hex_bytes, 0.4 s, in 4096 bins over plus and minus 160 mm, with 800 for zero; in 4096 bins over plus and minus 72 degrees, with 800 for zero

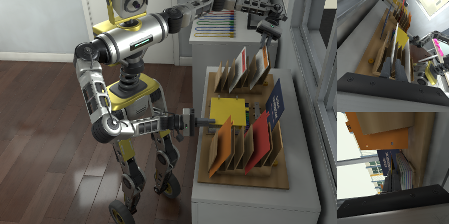R 131 958 1135, 100 1 -4, -1 100 -9, 0. L 405 832 1514, -36 51 -78, -89 -44 13, 14. Base. Camera 1894, -3 62 78, 100 5 0

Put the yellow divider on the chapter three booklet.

800800800801801807E177FD801804800800800FFF800800800
